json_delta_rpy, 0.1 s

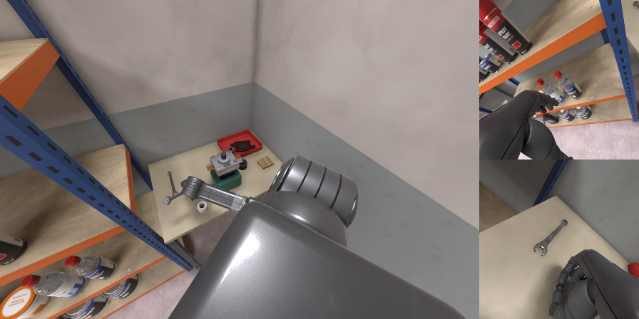R 453 -284 12, 0 0 -100, 91 -41 0, 2, tips 18 34 106, 18 58 108, 7 45 64, -10 42 57, -21 42 52. L 330 199 142, 0 0 -100, -100 8 0, 96, tips 15 12 123, 21 -106 124, 4 -106 125, -13 -107 122, -28 -104 102. Base. Head -58 47. Camera 32 -68 717, 36 -57 -74, -85 -53 0

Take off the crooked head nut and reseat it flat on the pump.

{"right": {"position": {"x": 0.2, "y": 0.8, "z": 2.5}, "grip": 0.00}}
